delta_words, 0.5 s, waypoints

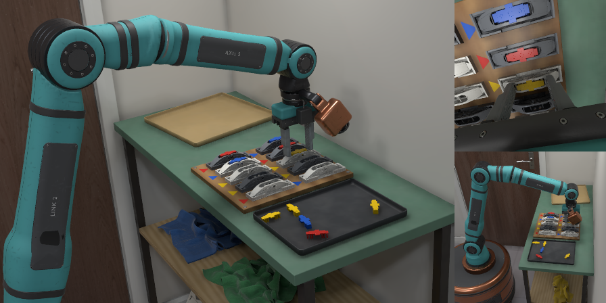R 111 715 1603, 0 100 0, 89 0 46, 53. Camera 761, -4 40 91, 100 9 0

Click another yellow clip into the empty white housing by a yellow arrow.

R right 31 up 28 near 57 ccw 15
